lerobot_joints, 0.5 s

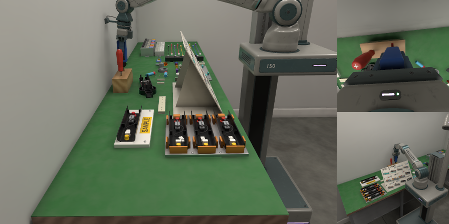R joints 98 68 -12 44 14 62 -17, -93 -720 163, 0 -14 -99, -100 1 0, 42. Torso joints 611. Base. Camera 1287 -482 446, -91 -1 -40, 0 100 -1
{"j1.pos": 98.3, "j2.pos": 67.6, "j3.pos": -11.8, "j4.pos": 43.7, "j5.pos": 14.2, "j6.pos": 61.7, "j7.pos": -17.4, "grip.pos": 38, "t1.pos": 611.1, "forward.pos": 0.0, "left.pos": 0.0, "turn_left.pos": 0.0}

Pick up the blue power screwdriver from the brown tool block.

{"j1.pos": 98.3, "j2.pos": 64.8, "j3.pos": -12.1, "j4.pos": 42.0, "j5.pos": 13.9, "j6.pos": 66.2, "j7.pos": -16.9, "grip.pos": 29, "t1.pos": 611.2, "forward.pos": 0.1, "left.pos": 0.0, "turn_left.pos": 0.0}
